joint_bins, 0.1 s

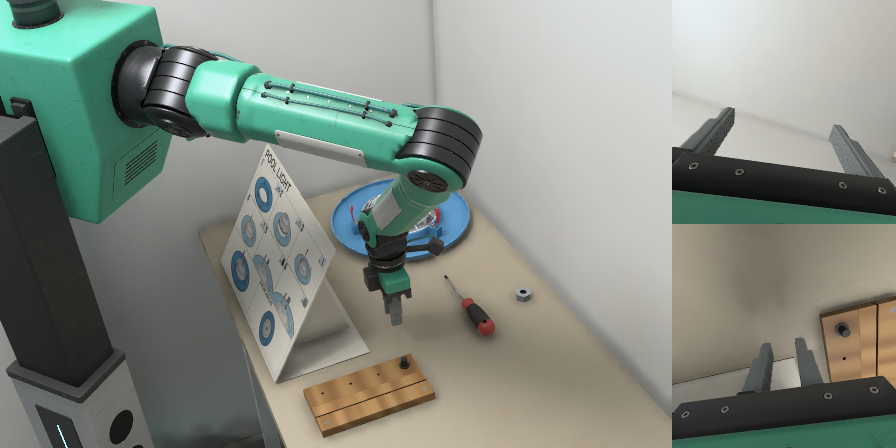R joints 37 86 -97 118 46 -44 -81, 260 -468 77, 0 -1 -100, -72 -69 1, 26. L joints -13 6 -31 129 69 -23 29, 412 -59 407, 57 -78 27, 14 -23 -96, 110. Torso joints 897. Base. Camera -864 -1083 1202, 69 44 -58, 47 -88 -10

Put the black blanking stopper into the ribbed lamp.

122 133 124 126 122 139 124 61 128 128 128 128 128 128 128 255 128 128 128 128
